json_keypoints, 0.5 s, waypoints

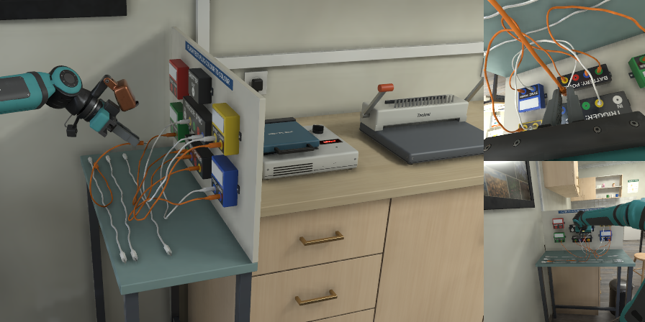R 550 -89 198, 60 -47 -65, 62 79 0, 10. Base. Camera -421 -1255 797, 71 58 -40, 65 -76 3
{"arm": {"points": [478.2, -32.1, 275.5, 540.5, -100.9, 197.9, 559.3, -77.1, 197.9]}, "base": [0.0, 0.0, 0.000]}

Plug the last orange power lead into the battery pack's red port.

{"arm": {"points": [564.1, -77.8, 223.6, 638.6, -132.8, 146.6, 648.6, -115.5, 146.5]}, "base": [-0.1, 0.1, 0.000]}
